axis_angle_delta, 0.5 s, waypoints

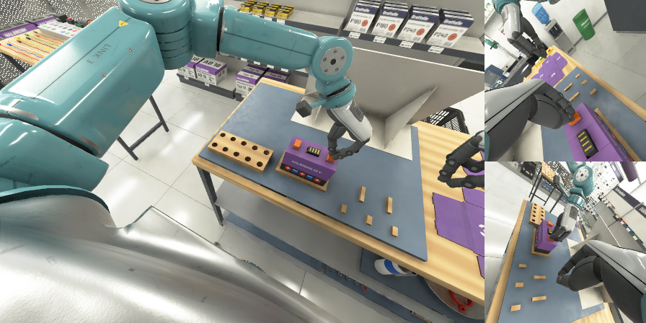R 442 -226 210, 0 0 -100, 58 82 0, 0, tips 15 42 124, 17 54 125, 7 44 68. L 480 -49 136, 1 0 -100, -1 100 0, 0, tips 15 -42 124, 23 -51 125, 6 -50 125. Base. Camera 135 34 477, 50 27 -82, 47 -88 0

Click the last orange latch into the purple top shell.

right position: 0.2 0.0 -0.1; rotation: 0.24 0.97 0.02 0.1; thumb: 0.1 0.3 -0.1; index: 0.1 -0.2 -0.1; middle: 0.0 0.0 -0.1
left position: 0.0 0.1 -0.8; rotation: 0.74 0.63 -0.25 0.5; thumb: 0.0 -0.3 -0.1; index: 0.0 0.0 0.1; middle: 0.0 0.0 -0.1
base: 0.0 0.0 0.0
